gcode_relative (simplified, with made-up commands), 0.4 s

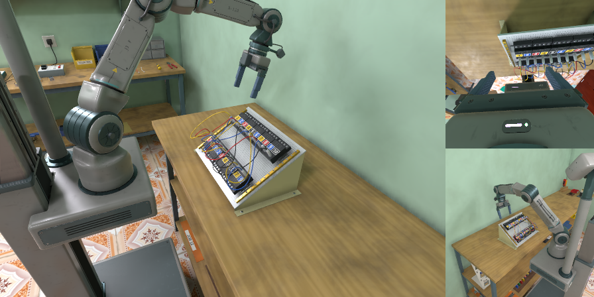R 552 77 252, -31 -1 -95, 1 -100 1, 110. Base. Camera 124 -675 564, 35 76 -55, 91 -41 1

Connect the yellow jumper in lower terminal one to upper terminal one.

M2
